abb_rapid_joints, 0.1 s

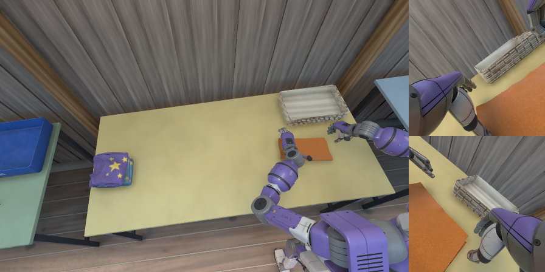R joints 85 40 -69 94 43 -67 47, 582 -141 857, -8 -1 -100, 99 13 -8, 42, tips 15 19 125, 21 75 125, 4 75 126, -12 76 121. L joints 60 34 -53 98 1 -50 55, 607 114 828, 37 -5 -93, -92 13 -38, 96, tips 15 8 123, 21 -106 124, 4 -107 125, -13 -106 122. Torso joints 429. Base. Camera 78 571 1943, 49 -1 -87, -12 -99 -6
T_ROB_R: MoveAbsJ [84.6,39.8,-69.3,94.3,43.5,-67.5,46.9], vmax, fine, tool0;
T_ROB_R: g_MoveTo 41.5;
T_ROB_R: Set_thumb [15.0,18.6,124.7];
T_ROB_R: Set_index [21.2,75.0,125.1];
T_ROB_R: Set_middle [4.0,75.2,125.5];
T_ROB_R: Set_ring [-12.4,75.7,121.5];
T_ROB_L: MoveAbsJ [59.6,34.5,-53.3,98.0,1.5,-50.3,55.2], vmax, fine, tool0;
T_ROB_L: g_MoveTo 96.0;
T_ROB_L: Set_thumb [15.4,7.7,122.9];
T_ROB_L: Set_index [20.9,-106.2,124.0];
T_ROB_L: Set_middle [3.9,-106.6,125.2];
T_ROB_L: Set_ring [-12.7,-106.4,121.9];
Set_torso [428.6];
Set_base [0.0,0.0,0.0];

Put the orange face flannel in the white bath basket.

T_ROB_R: MoveAbsJ [84.1,40.6,-69.2,97.0,42.3,-68.9,49.1], vmax, fine, tool0;
T_ROB_R: g_MoveTo 41.7;
T_ROB_R: Set_thumb [14.9,18.7,124.7];
T_ROB_R: Set_index [20.4,74.8,125.7];
T_ROB_R: Set_middle [3.9,75.2,125.7];
T_ROB_R: Set_ring [-12.8,76.0,121.7];
T_ROB_L: MoveAbsJ [61.4,34.8,-53.4,99.0,4.9,-52.7,53.6], vmax, fine, tool0;
T_ROB_L: g_MoveTo 95.7;
T_ROB_L: Set_thumb [15.4,11.9,122.9];
T_ROB_L: Set_index [21.4,-106.8,123.6];
T_ROB_L: Set_middle [3.8,-106.4,125.2];
T_ROB_L: Set_ring [-12.6,-106.4,122.0];
Set_base [-0.1,0.1,0.0];
